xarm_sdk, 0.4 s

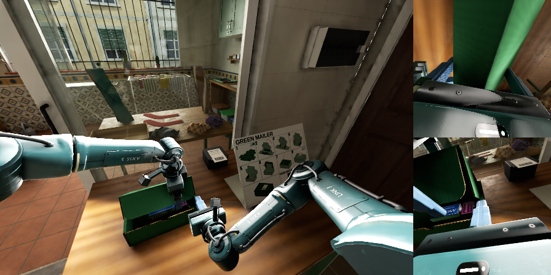R 465 -142 96, 97 -1 -25, -1 -100 1, 0. L 508 -68 136, 18 -1 -98, 98 0 18, 110. Base. Camera 113 -34 580, 80 -32 -50, -37 -93 0
right.set_servo_cartesian([465.4, -142.4, 96.5, 178.3, -75.5, 1.4])
right.set_gripper_position(0)
left.set_servo_cartesian([507.9, -67.6, 135.8, 169.4, 0.6, 89.8])
left.set_gripper_position(850)
base.move(0.0, 0.0, 0.0)

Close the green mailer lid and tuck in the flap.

right.set_servo_cartesian([465.8, -143.0, 94.6, 177.6, -73.9, 2.3])
left.set_servo_cartesian([499.9, -66.5, 136.3, 173.0, 0.5, 90.0])
left.set_gripper_position(849)
base.move(0.0, 0.1, 0.0)
